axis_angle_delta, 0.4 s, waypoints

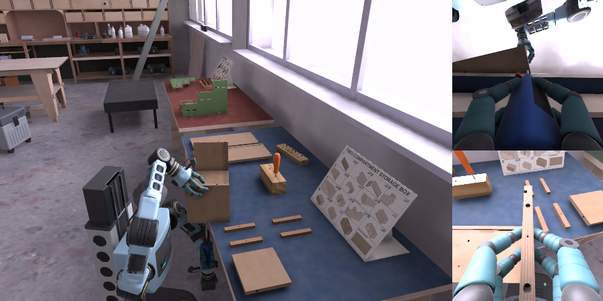R 284 60 1009, 74 13 -66, 17 -99 0, 7, tips 19 -11 129, 19 12 130, -19 12 130, -19 -11 131. L 290 64 700, 1 -2 100, 37 -93 -2, 14, tips 21 15 128, 19 -16 130, -19 -17 129, -19 18 129. Base. Camera 549 -1061 1735, -13 89 -43, 99 15 -1

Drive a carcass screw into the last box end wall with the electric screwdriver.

right position: 0.1 0.2 -0.9; rotation: -0.52 0.61 0.60 0.6; gripper: 0.0; thumb: -0.1 4.0 -3.4; index: 0.0 -5.0 -6.0; middle: 0.0 -5.0 -6.0; ring: 0.0 5.0 -6.0
left position: 0.0 -0.1 1.0; rotation: 0.52 0.02 0.85 0.6; gripper: 0.0; thumb: -0.2 -3.8 -2.8; index: 0.0 5.0 -5.4; middle: 0.0 5.1 -5.4; ring: 0.0 -5.2 -5.3
base: 0.0 0.0 0.0
